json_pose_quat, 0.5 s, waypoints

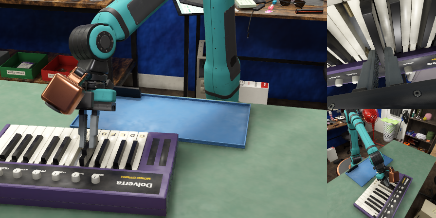R 769 -138 76, 48 12 -87, -24 97 0, 11. Camera 1556 345 660, -82 -31 -48, -35 94 -1
{"arm": {"position": [0.769, -0.138, 0.076], "rotation": [0.251, -0.116, 0.960, 0.031], "gripper": 0.011}}

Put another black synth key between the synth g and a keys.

{"arm": {"position": [0.774, -0.137, 0.068], "rotation": [0.247, -0.116, 0.961, 0.032], "gripper": 0.000}}
